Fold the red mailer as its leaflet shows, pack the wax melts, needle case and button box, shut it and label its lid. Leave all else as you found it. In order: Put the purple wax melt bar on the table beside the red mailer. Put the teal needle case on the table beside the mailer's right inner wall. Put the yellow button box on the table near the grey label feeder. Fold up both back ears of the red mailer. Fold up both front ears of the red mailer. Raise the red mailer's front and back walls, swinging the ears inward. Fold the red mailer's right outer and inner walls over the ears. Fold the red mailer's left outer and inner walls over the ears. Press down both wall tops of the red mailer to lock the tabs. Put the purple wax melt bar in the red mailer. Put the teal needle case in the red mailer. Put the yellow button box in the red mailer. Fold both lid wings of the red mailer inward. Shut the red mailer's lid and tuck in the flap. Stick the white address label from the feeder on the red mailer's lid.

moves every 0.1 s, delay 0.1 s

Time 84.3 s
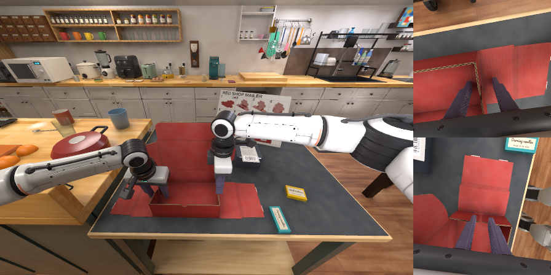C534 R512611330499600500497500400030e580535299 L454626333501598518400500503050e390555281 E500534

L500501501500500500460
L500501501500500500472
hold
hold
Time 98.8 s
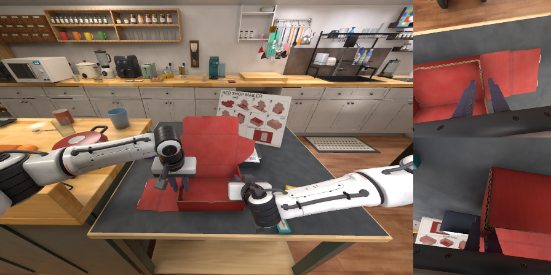C534 R534618349500558582400500500009e603548288 L476614332500598518400500500030e407552293 E500534

L466477495e471487485
L452495497
L446507499498500500500
L447514502496500500500
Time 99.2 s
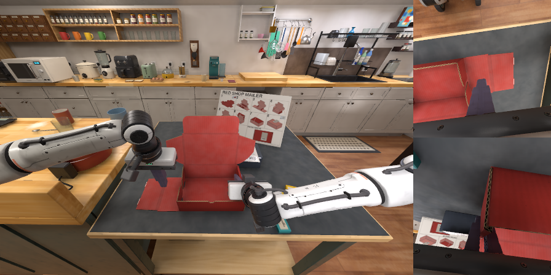C534 R534617349500558582400500500009e603548288 L460605330500598518400500500000e395546286 E500534

L451524506494500501500
L456531510492500501500
L459535512490500500500
L462534511491500500500
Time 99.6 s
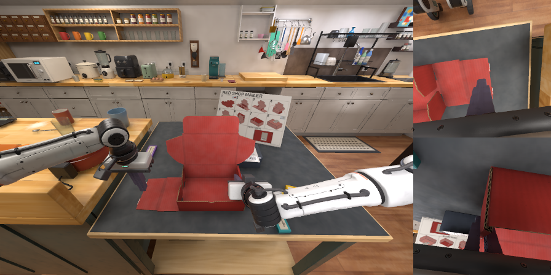C534 R534617349500558582400500500009e603548288 L439616333500600507400500501000e384549277 E500534

L477521507495500501500
hold
hold
hold
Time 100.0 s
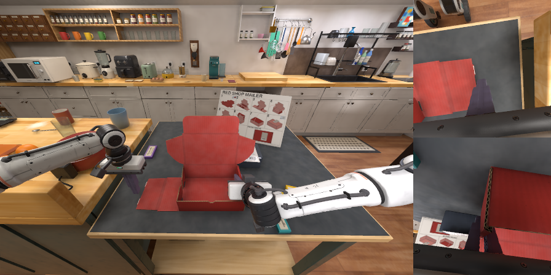C534 R534617349500558582400500500009e603548288 L430624335500600500400500501000e384552276 E500534

hold
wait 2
L501499501
hold
hold
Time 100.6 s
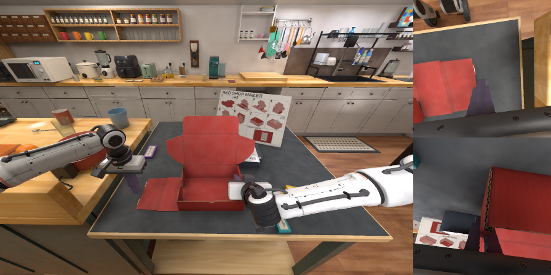C534 R534617349500558582400500500009e603548288 L431623335499600500400499501000e384552276 E500534

hold
Le499492500
Le500484503
Le499481502
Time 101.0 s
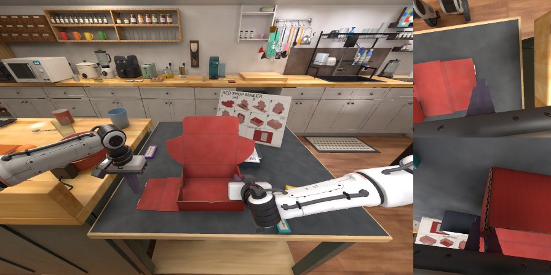C534 R534618349500558582400500500009e603549288 L431624335500600500400500501000e384551276 E500534

Le500482502
L500500500e501479503
Le501480503
Re501498500 Le503482503
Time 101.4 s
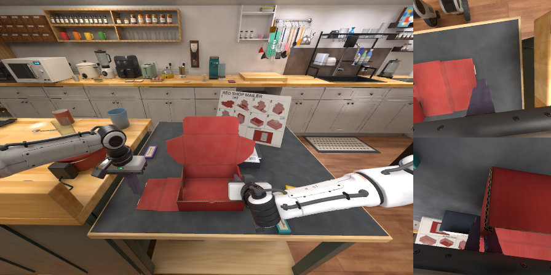C534 R534618349500558582400500500009e603548288 L431624335499600500400499501000e384542278 E500534

Le504479503
hold
hold
hold
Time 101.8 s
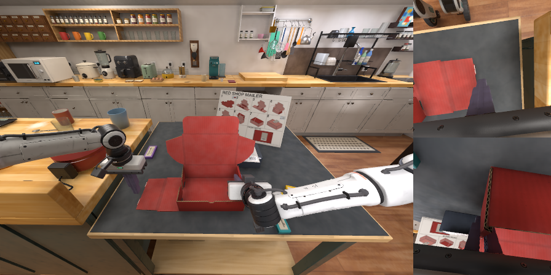C534 R534618349500558582400500500009e602548289 L431623335500600501400500501000e386535279 E500534

hold
L500506502
L501511504
L501512505500501500500e505502505
L501511505
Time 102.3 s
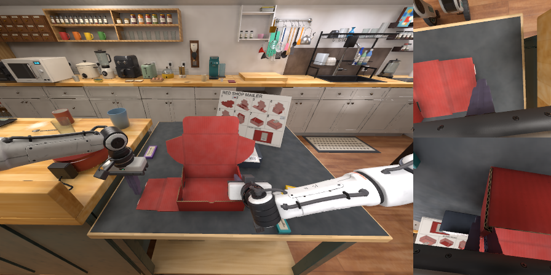C534 R534618349500558582400500500009e602548289 L431627336500600500400500501000e386536280 E500534

L501507503
hold
hold
L501500501
L503500501
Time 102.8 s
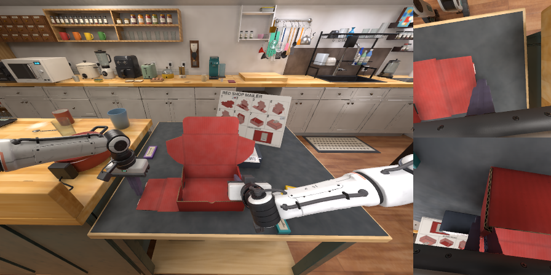C534 R534618349500558582400500500009e602548289 L431629337500600500400500501000e388537281 E500534

L504500501
L503500500
L504500500
L504499500
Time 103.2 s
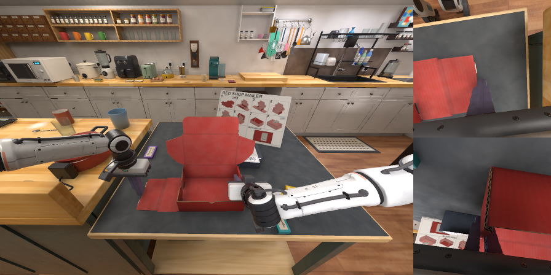C534 R534618349500558582400500500009e602548289 L432629337499600500400499501000e388537281 E500534

L505491501500500499500
L506483501
L508476500
R501504499 L510472500
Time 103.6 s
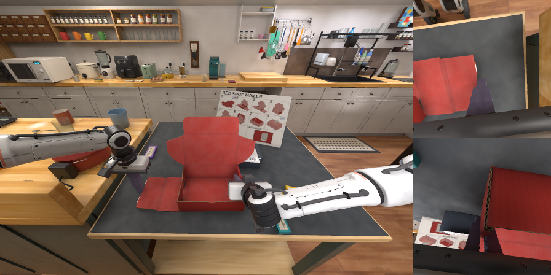C534 R535618349500558582400500500009e603548288 L433624337499600501400499501000e388536281 E500534

L513471500
L516471500e506485503
L519472500
L518477500
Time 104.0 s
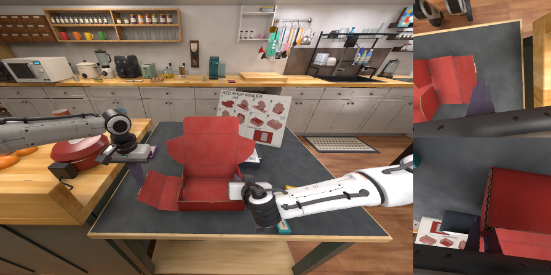C534 R535618349500558582400500500009e603548288 L438611337499600501400499501000e389530281 E500534

L499495502
L479515505
L474527514
L480530522
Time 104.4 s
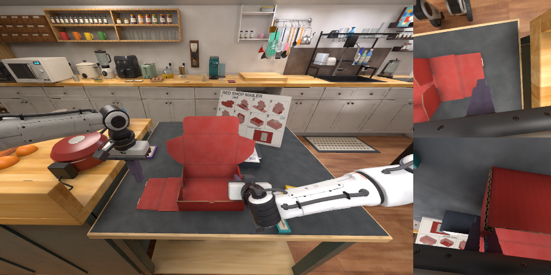C534 R534618349500558582400500500009e603548288 L435611339500600500400500501000e389529281 E500534

L489529522
L494527519e512511511
L498525516
L500522514
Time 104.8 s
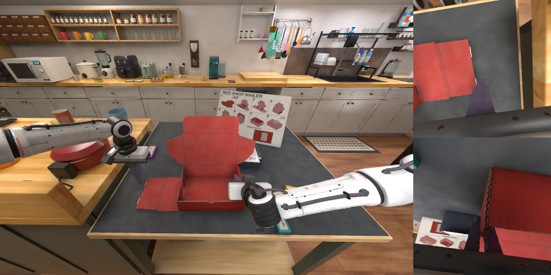C534 R534618349500558582400500500009e602548288 L430624348500600500400500501000e393536285 E500534

L500513508
hold
L500500501
hold
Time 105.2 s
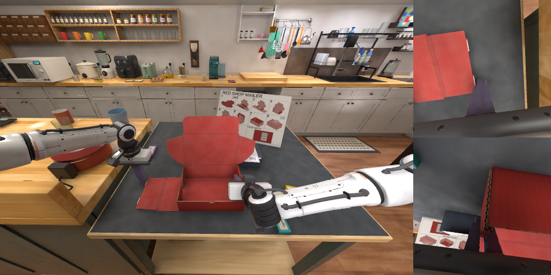C534 R534618349500558582400500500009e602548288 L430629350500600500400500501000e396539287 E500534

L501500501
L505499500
L508496500
L508489500500500498500
L509482501500500494500
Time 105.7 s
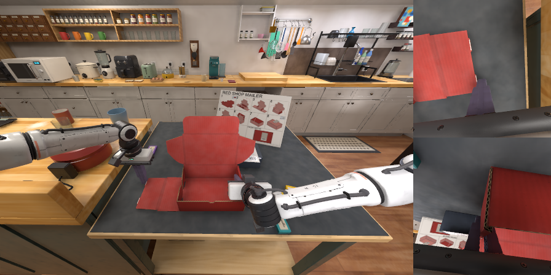C534 R534618349500558582400500500009e603548288 L432628350499600500400499501000e396539288 E500534

L512477501502500490500
L515474501505500487500
L519473501508499485500e478493481
L522473501510498485500
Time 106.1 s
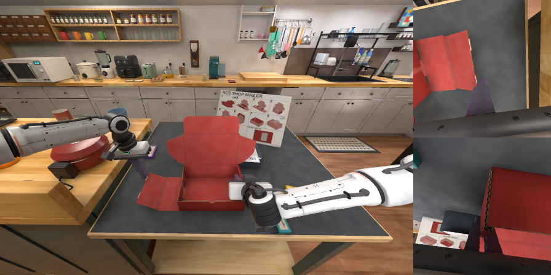C534 R535618349501558582400500501009e603548288 L435618351512599504401512501000e391536284 E500534

L524476502511497485500
L524479502511497484500
L526480501511496485500
L528481501511495487500
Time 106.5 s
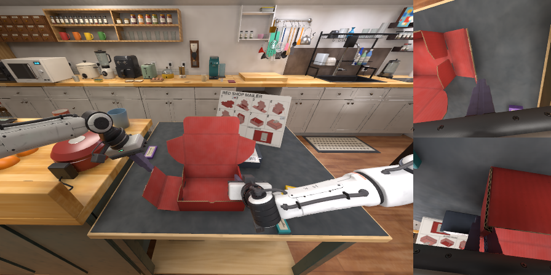C534 R535618349501558582400500501009e602548289 L444607351533592521406533501000e382536275 E500534

L531481501511495489500
L531482501510496491540
L520489501506497495540e499496498
L507497500502499498540
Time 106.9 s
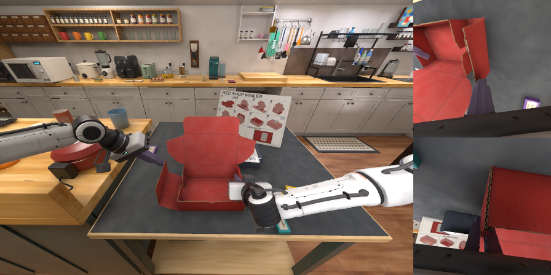C534 R535618349500558582400500500009e603548288 L457599351545580539412548501000e378537269 E500534

L501500500500501499540
L500501500499501500540
L500501500499500500540
L501501500500500500530
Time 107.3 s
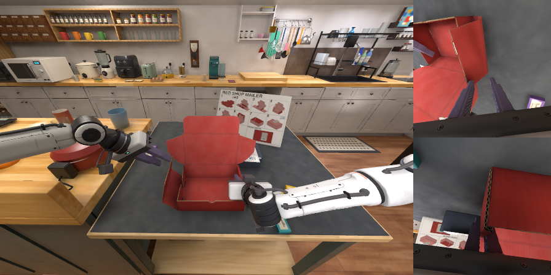C534 R535618349500558582400500500009e603548288 L459597351546579541413550501046e378535269 E500534

L500501501
L501502501
L511509501504497500500
L522515500508495500500
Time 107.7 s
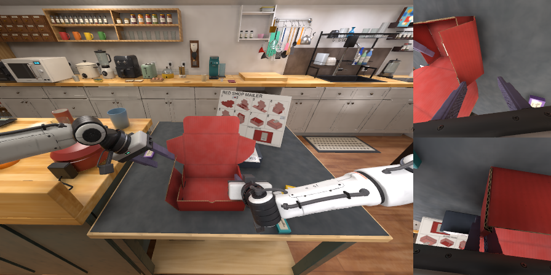C534 R535618349501558582400500501009e603548288 L459597351546579541413550501076e378535269 E500534

L528516499509495500500
L529515499508495500500
L529516499508495500500
L526514499508496500500
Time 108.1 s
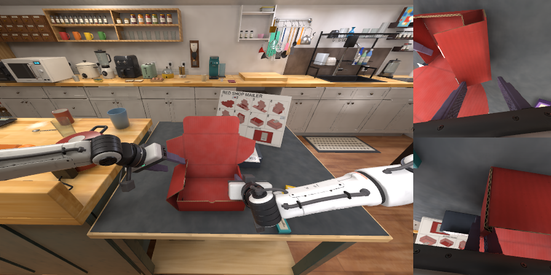C534 R535618349500558582400500500009e603548288 L471604351542573554413550500076e381539274 E500534

L516509500505498500500
L505503500502499500500
hold
L499501501500500500478
